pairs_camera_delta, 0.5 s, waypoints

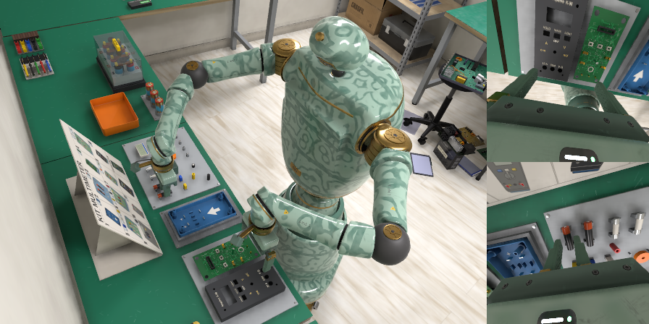R -262 94 1400, -8 68 73, -48 -67 56, 23. L 35 244 1162, -9 67 74, -47 -68 56, 110. Base. Camera 1953, 8 -67 -73

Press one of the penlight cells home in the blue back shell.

R: position x=-3 y=+8 z=+8 rotation rx=+0.1 ry=+0.4 rz=-0.3 | L: position x=+0 y=+0 z=+0 | base forward=+0 left=+0 turn_left=+0.0
